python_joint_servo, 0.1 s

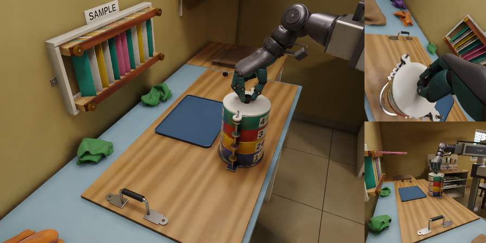R joints 45 94 42 30 -72 -56, 523 -338 226, -1 1 -100, 99 13 -1, 16, tips 16 30 122, 24 61 123, 6 61 123, -8 29 64, -17 31 57. Torso joints 694. Base. Camera 650 372 640, 7 -81 -58, -100 -7 -2
arm.servo_j([0.787, 1.634, 0.042, 0.524, -1.262, -0.983])
arm.gripper.move(0.016)
arm.move_thumb(0.016, 0.030, 0.122)
arm.move_index(0.024, 0.061, 0.123)
arm.move_middle(0.006, 0.061, 0.123)
arm.move_ring(-0.008, 0.029, 0.064)
arm.move_little(-0.017, 0.031, 0.057)
torso.move(0.694)
base.move(0.000, 0.000, 0.000)

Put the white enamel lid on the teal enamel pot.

arm.servo_j([0.786, 1.629, 0.044, 0.523, -1.264, -0.987])
arm.gripper.move(0.001)
arm.move_thumb(0.016, 0.034, 0.121)
arm.move_index(0.024, 0.060, 0.123)
arm.move_middle(0.006, 0.058, 0.122)
arm.move_little(-0.016, 0.031, 0.058)
